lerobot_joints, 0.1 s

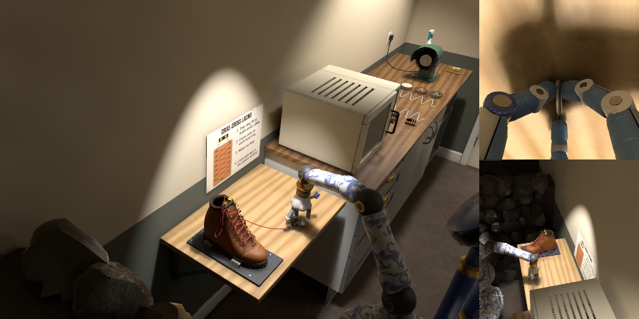R joints 31 34 2 76 2 71 -154, 527 -254 820, 2 5 -100, -55 84 3, 26, tips 0 -11 148, 10 4 146, -35 21 147. Torso joints 325. Base. Camera 128 1117 2038, 38 -75 -54, -88 -48 5
{"j1.pos": 31.3, "j2.pos": 33.6, "j3.pos": 1.8, "j4.pos": 76.2, "j5.pos": 2.4, "j6.pos": 70.6, "j7.pos": -153.7, "grip.pos": 18, "thumb_x.pos": 0.0, "thumb_y.pos": -11.2, "thumb_z.pos": 147.7, "index_x.pos": 10.3, "index_y.pos": 4.1, "index_z.pos": 146.5, "middle_x.pos": -35.3, "middle_y.pos": 20.6, "middle_z.pos": 147.0, "t1.pos": 325.2, "forward.pos": 0.0, "left.pos": 0.0, "turn_left.pos": 0.0}

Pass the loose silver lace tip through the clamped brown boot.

{"j1.pos": 31.5, "j2.pos": 33.7, "j3.pos": 1.8, "j4.pos": 76.2, "j5.pos": 2.4, "j6.pos": 70.5, "j7.pos": -153.9, "grip.pos": 16, "thumb_x.pos": 0.0, "thumb_y.pos": -9.7, "thumb_z.pos": 147.2, "index_x.pos": 8.2, "index_y.pos": 1.5, "index_z.pos": 145.2, "middle_x.pos": -35.5, "middle_y.pos": 20.8, "middle_z.pos": 147.0, "t1.pos": 325.2, "forward.pos": 0.0, "left.pos": 0.0, "turn_left.pos": 0.0}
